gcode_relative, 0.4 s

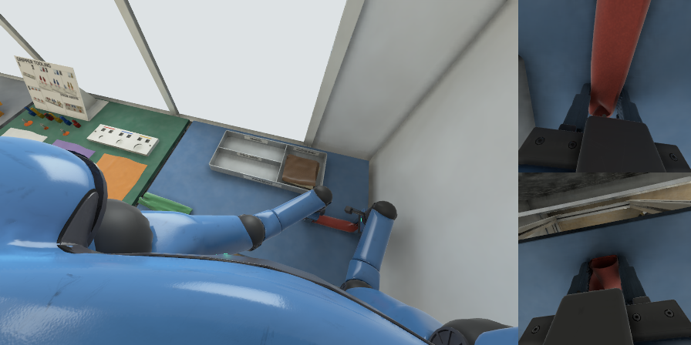R 445 -330 15, 0 0 -100, -100 0 0, 40. L 441 -112 14, 0 1 -100, -100 0 0, 40. Base. Camera 95 20 897, 49 15 -86, 29 -96 0

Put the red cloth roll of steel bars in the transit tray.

T1 G91 G1 X0.1 Y-0.1 Z-0.3 A0.0 B0.0 C0.0 S35.8
T2 G91 G1 X0.4 Y-0.5 Z-0.2 A0.0 B0.0 C0.0 S35.7
